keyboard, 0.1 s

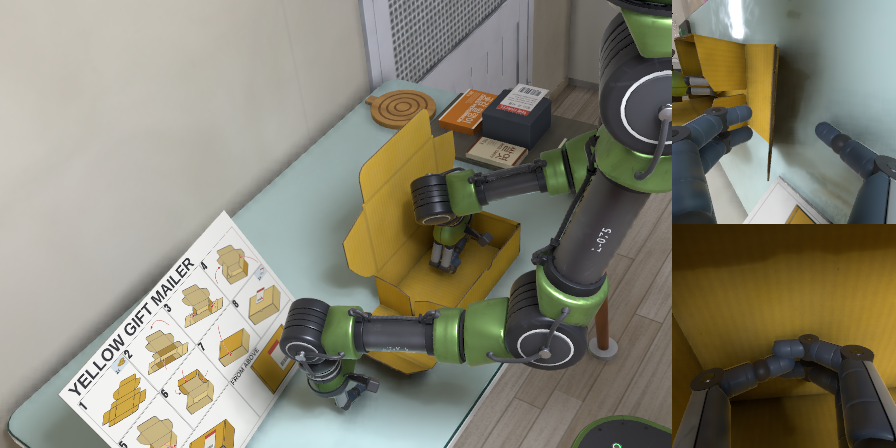R 71 1117 1136, -6 100 2, -60 -2 -80, 0, tips 0 0 123, 12 -1 124, -12 0 125. L -96 1070 868, 44 68 58, -41 73 -54, 61, tips 0 40 138, 12 -38 139, -12 -38 139. Base. Camera 1114, -9 65 76, 99 14 0

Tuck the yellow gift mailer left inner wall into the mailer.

L> x1
